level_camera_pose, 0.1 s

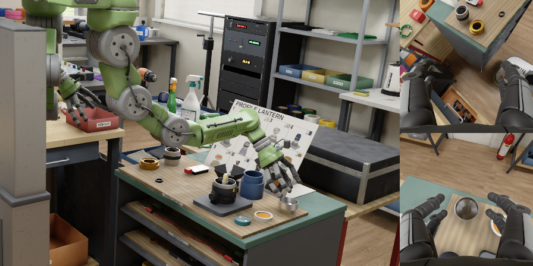R 346 643 1654, 59 74 -32, -48 0 -88, 79, tips 18 -48 146, 18 47 146, -18 47 147, -18 -48 147. L -386 543 2026, 63 77 7, -16 22 -96, 126, tips 18 74 147, 18 -74 147, -18 -74 147, -18 74 147. Base. Camera 744, 2 28 96, 100 -8 0
R586661664559574468452500412079t500500500i500500500m500500500r500500500 L403636757563577507484522404126t500500500i500500500m500500500r500500500 B500500500

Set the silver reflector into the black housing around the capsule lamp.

R587663663559574468452500412079r500501500
